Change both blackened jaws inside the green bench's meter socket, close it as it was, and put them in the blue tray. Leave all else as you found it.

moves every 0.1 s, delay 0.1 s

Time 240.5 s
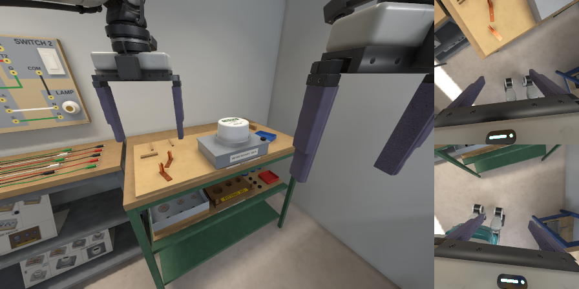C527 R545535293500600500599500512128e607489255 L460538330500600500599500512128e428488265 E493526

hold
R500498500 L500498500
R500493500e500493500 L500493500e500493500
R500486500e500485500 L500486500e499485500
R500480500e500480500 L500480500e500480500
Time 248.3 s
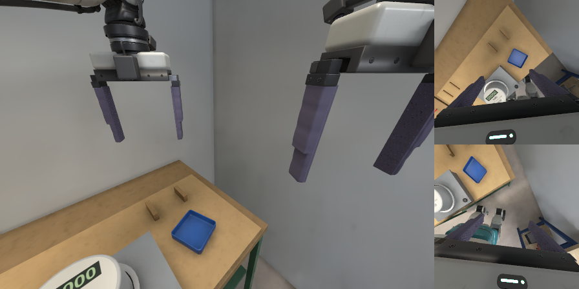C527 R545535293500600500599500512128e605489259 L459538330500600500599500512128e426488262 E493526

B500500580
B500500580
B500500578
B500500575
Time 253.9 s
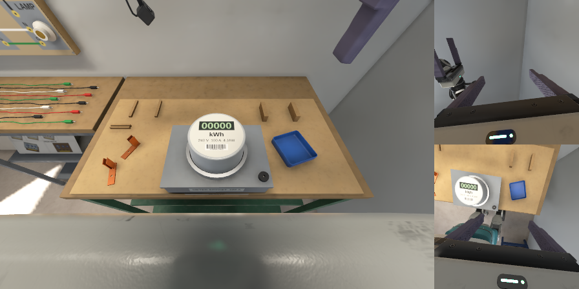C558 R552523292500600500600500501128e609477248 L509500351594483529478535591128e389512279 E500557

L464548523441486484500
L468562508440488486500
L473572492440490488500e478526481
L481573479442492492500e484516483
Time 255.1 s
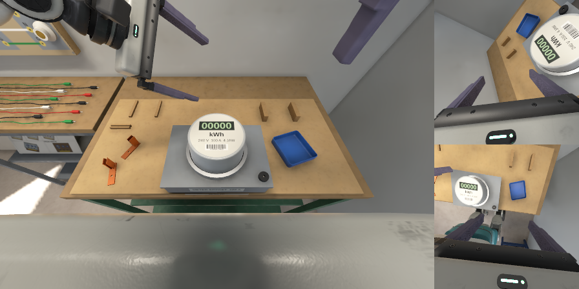C558 R552523292500600500600500501128e609477248 L486558334557574534481553417128e382516274 E500557

L480512468480490515500e510487506
L478508469482491515500e510488506
L477505470484491515500e509489505
L477502472487491515500e509490505
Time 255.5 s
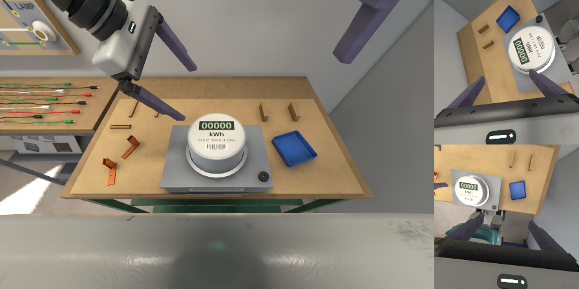C558 R552523292500600500600500501128e609477248 L479562322538590520485527405128e386512276 E500557

L478500475489492514500e509490504
L479498477490493513500e509491504
L480497479492493512500e507493503
L482495482494494511500e507493503
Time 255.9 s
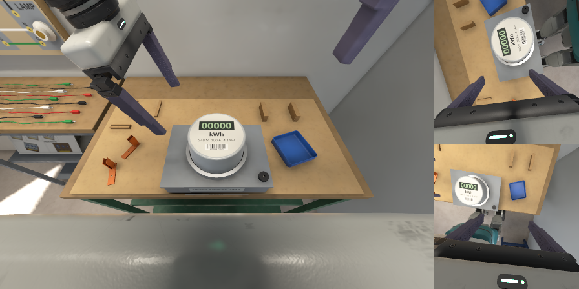C558 R552523292500600500600500501128e609477248 L469561311518598508494509401128e389508278 E500557

L484495486495495510500e506494503
L487495488495496508500
L490496491497497506500
L492497494498498505500
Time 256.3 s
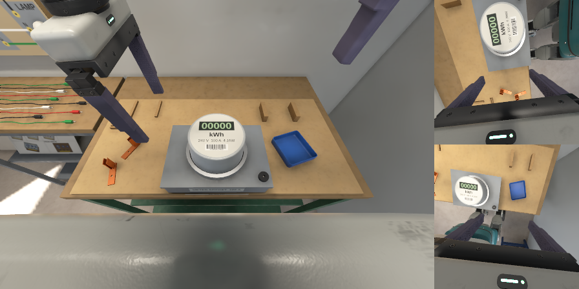C558 R552523292500600500600500501128e609477248 L463559304504600502500502400128e391506278 E500557

L495498496
L498500498499499501500
hold
hold
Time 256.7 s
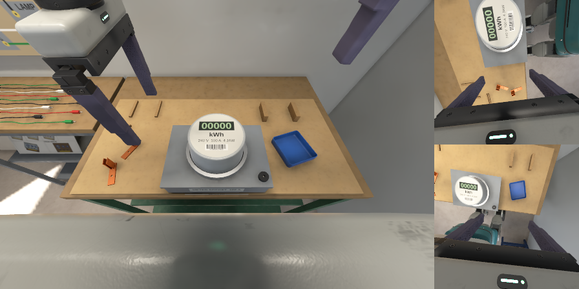C558 R552523292500600500600500501128e609477248 L461559303500600500502500400128e391505278 E500557

hold
hold
R499501499500501502500
R497501499499502504500
R495501498498503507500e505503494
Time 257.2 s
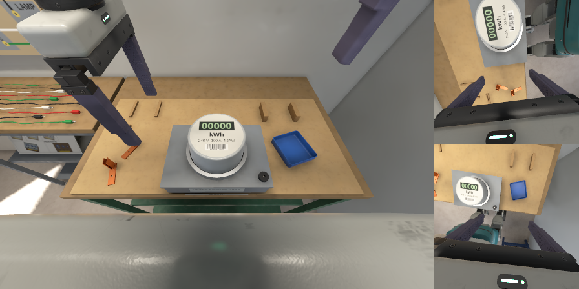C558 R551524291497600499600503500128e610478248 L461559303500600500502500400128e391505278 E500557

R493502498498504510500e507504491
R490501497498505513500e510507490 L500499500
R488500497497507516500e512509489
R486498497496509518500e514510487
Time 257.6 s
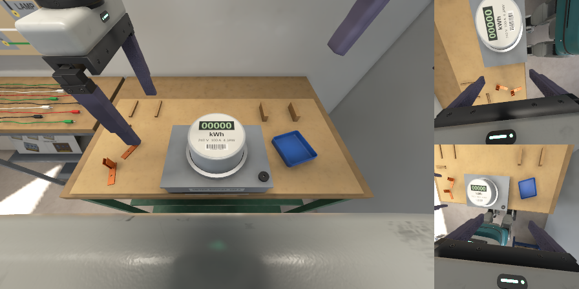C558 R547524290478597496597522491128e614480243 L461558303500600500502500400128e391505278 E500557

R483494498496510521500e516512486
R481490499495511525500e518516485
R480485501494512528500e518519485
R481478505493513530500e519522485
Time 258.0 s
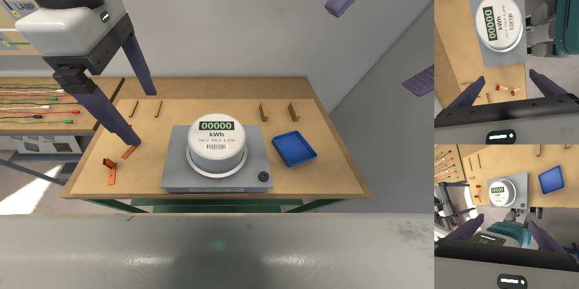C558 R539520290444583496580553473128e621487237 L461558303501600500502500400128e391505278 E500557

R482471509491515533500e519525485
R486465512489516535500e519527485
R492460517488517538500e519531487
R500455523486517540500e519536489
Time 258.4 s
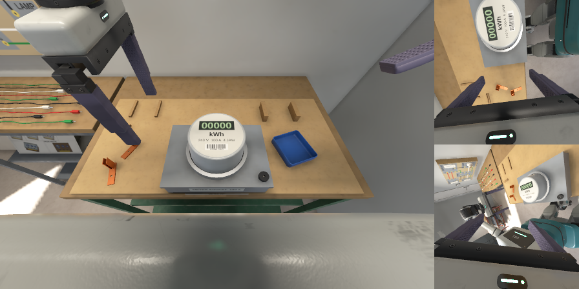C558 R533505295410543503535578448128e630499231 L461558303501600500502500400128e391505278 E500557

R509454529482517541500e517539493
R519457535478516542500e515541496
R527463540475515542500e513542499
R533474546471514542500e510543503
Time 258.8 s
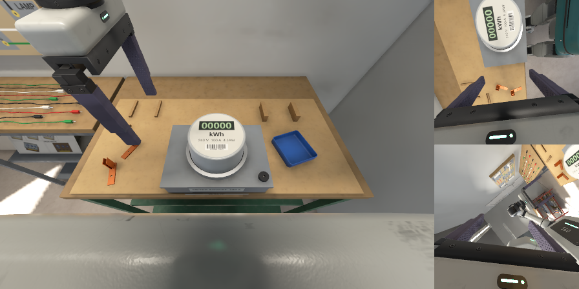C558 R540486310404486523473558423128e636516229 L461558303501600500502500400128e391505278 E500557

R534490551467511541500e508546507
R531508554463508539500e505547514
R521527555459504537500e501546518
R505545553455500534500e497543523
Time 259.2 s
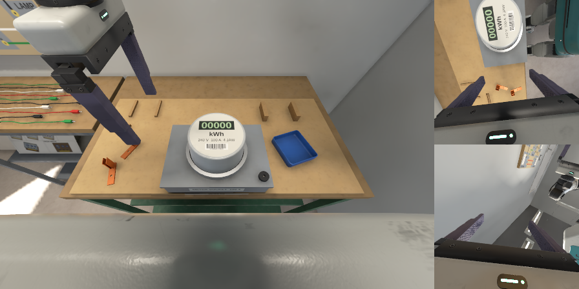C558 R553492336429457555451474417128e638536234 L461559303500600500502500400128e391505278 E500557

R490557550452496530500e494537527
R477561543450493525500
R468561533450491521500
R463556522452491517500 L500500500
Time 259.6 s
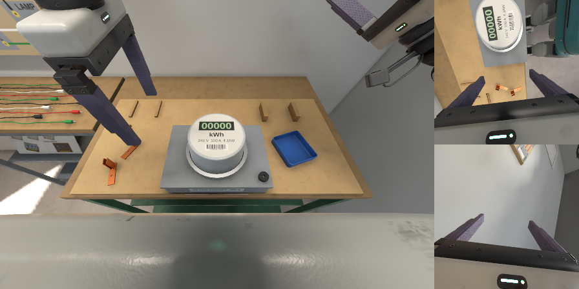C558 R541518352433482572480411459128e635549247 L461558303500600500502500400128e391505278 E500557

R463549513454493514500
R464543504455494510500e487506533
R464541494456494507500e487496532
R463540484458495503500e486491532
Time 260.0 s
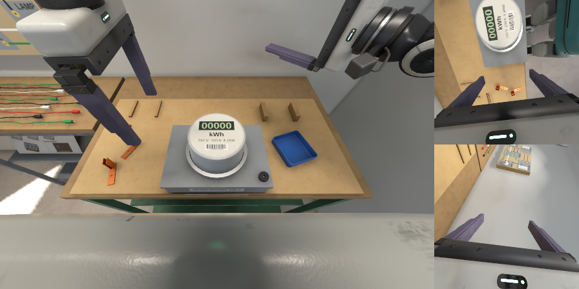C558 R524537352426519564494403523128e629551261 L461558303500600500502500400128e391505278 E500557

R465539475459496499500e486486531
R471537469461497495500e485483530
R480533465464499492500e486480526
R489528464467502489500e484477525
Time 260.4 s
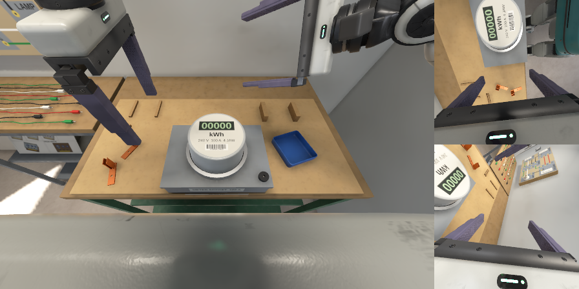C558 R514550340427552544487427567128e622544274 L461558303500600500502500400128e391505278 E500557

R497524464471504486500e486475521
R504520464474505484500e486474519
R510516465477506483500e485475516
R515512468480507482500e485474514
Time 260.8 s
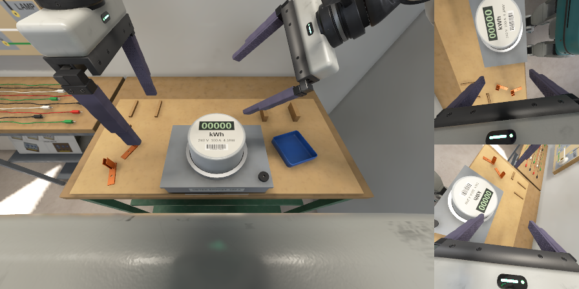C558 R516560322448583520481466592128e616533282 L461558303500600500502500400128e391505278 E500557

R519508471483507481500e487474511
R521504474486508481500e488476509
R522501477489508482500e488477507
R522499480491508483500e489478505
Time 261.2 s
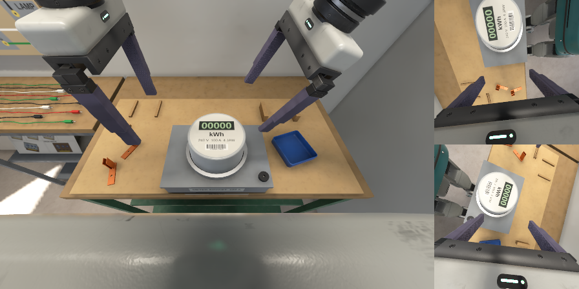C558 R526561312475597507487489599128e611523286 L461558303500600500502500400128e391505278 E500557

R521497483493507485500
R519496486495506487500
R517495489496506489500
R513495491497505491500
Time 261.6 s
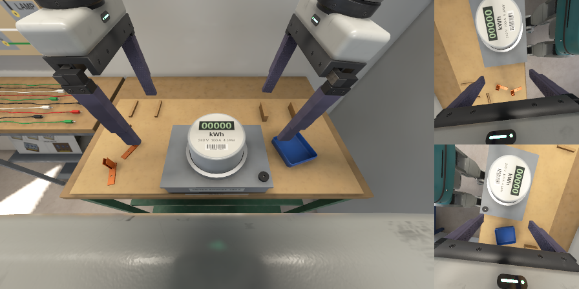C558 R533560306492600502495498600128e607516287 L461558303500600500502500400128e391505278 E500557

R510496493498503493500e495489500
R507498496499502495500
hold
R501500500
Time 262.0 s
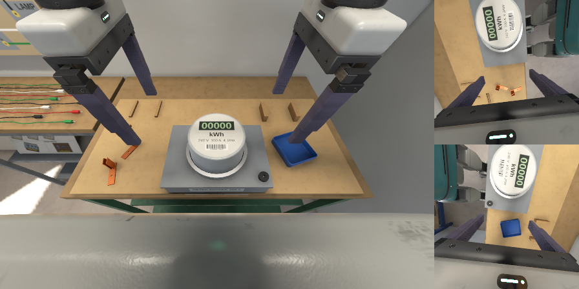C558 R536559304500600500498500600128e606513287 L461558303500600500502500400128e391505278 E500557

hold
hold
L495505502500497501460
L489512505500492501460
L481522510500485500460
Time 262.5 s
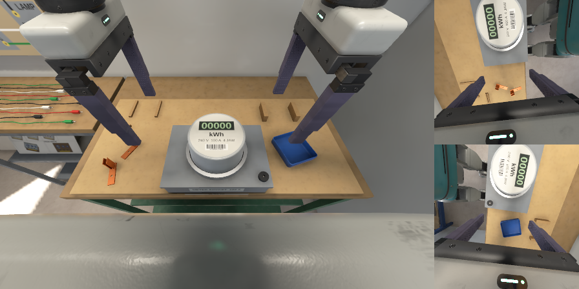C558 R536558305500600500498500600128e606513287 L458562305500600500511500401122e390506278 E500557

L474529513500479500500
L470534515500475500460
L469536516500474500460
L468536516501473500460
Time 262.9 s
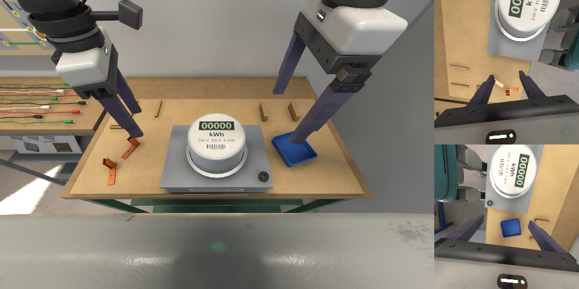C558 R536558305499600500498500600128e606513287 L445577311500600499547499412039e382515273 E500557

L468536516501473500478
L468537516500474500500
L468537516500474500500
L469535516501475501500e491512490
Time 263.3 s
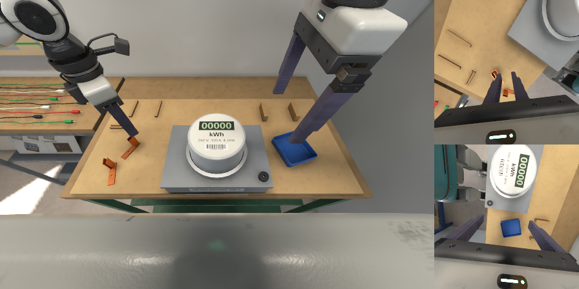C558 R536558305499600500498500600128e606513287 L432591317501600499575499433028e376523267 E500557

L473531514501478501500e494509493
L481523510500484500500e496506495
L488516506500490500500
L495508503
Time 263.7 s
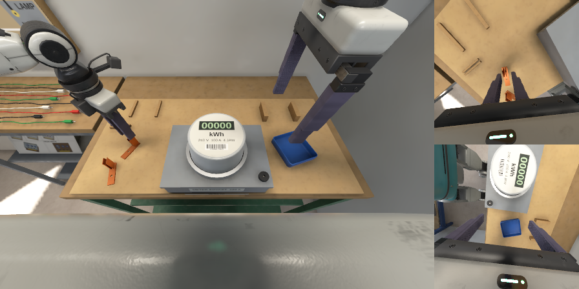C558 R536558305500600500498500600128e606513287 L423602322500600499589500455028e374526265 E500557

hold
L500500500
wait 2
L500504500
L500508500
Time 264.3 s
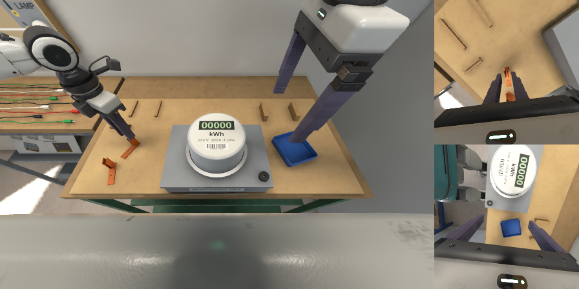C558 R536558305500600500498500600128e606513287 L423603322500600500589500455028e374526265 E500557

L500515500
L500520500
L501521500
L500517500
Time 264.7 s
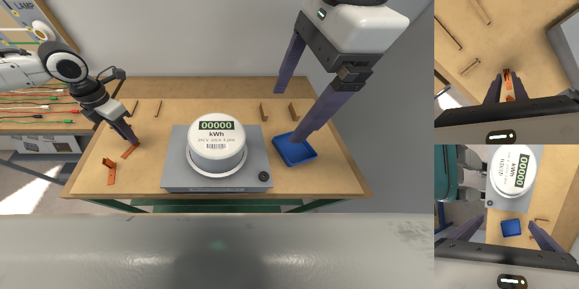C558 R536558305500600500498500600128e606513287 L423612322500600500589500455028e374529266 E500557

L500512500
L500507500
hold
hold
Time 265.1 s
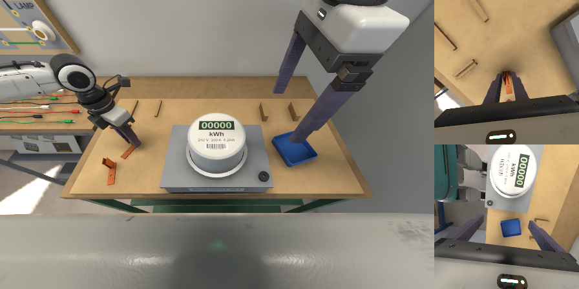C558 R536558305500600500498500600128e606513287 L423614322500600500589500455028e375530267 E500557

L500500500500500500472
hold
hold
hold
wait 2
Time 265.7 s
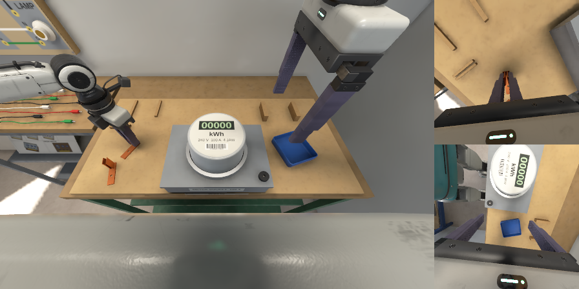C558 R536558305500600500498500600128e606513287 L423614322500600500589500455012e375530267 E500557

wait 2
L500495500
L500490500
L500482500
L499475500
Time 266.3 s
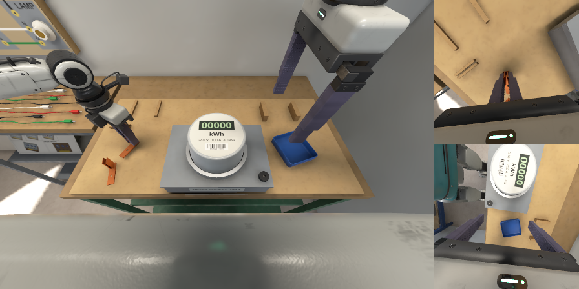C558 R536558305500600500498500600128e606513287 L423609322500600500589500455012e374529266 E500557

L498473500500498500500
L496475500500497500500
L489482500500493500500
L482490501500489500500e495494490
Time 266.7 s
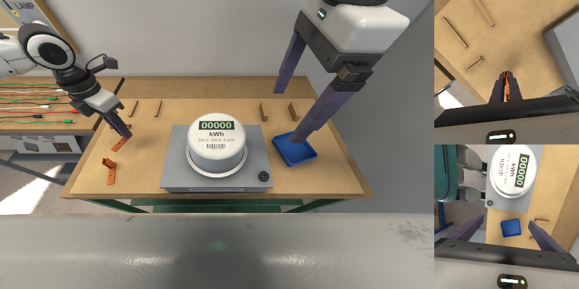C558 R536558305500600500498500600128e606513287 L420599322500600500593500462012e373527264 E500557

L478496502500485500500e494497489
L475499502500484500500
L474500501500483501500
L474501501500483501500
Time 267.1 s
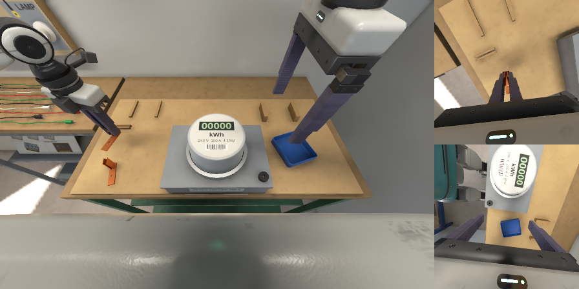C558 R536559305500600500498500600128e606513287 L410599322500600500598500483012e370527258 E500557

L477505501500486500500
L481511501500488500500
L488520501500492501500
L494528500500496501500
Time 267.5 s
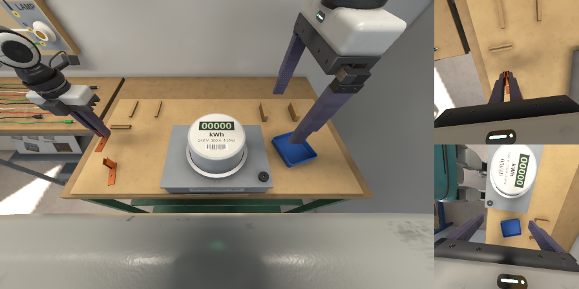C558 R536559305500600500498500600128e606513287 L402604322500600500600500501012e369529256 E500557

L498528500500499500500
L500523500
L500514500
L500507500500500500516
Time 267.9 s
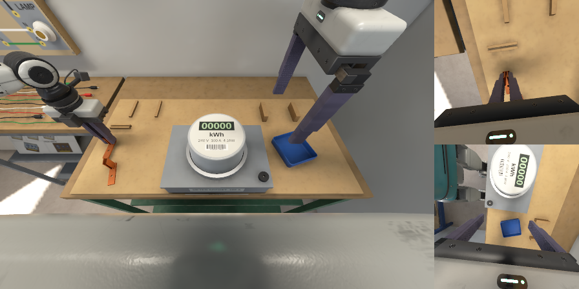C558 R536559305500600500498500600128e606513287 L402614322500600500600500502012e369532256 E500557

hold
hold
hold
hold
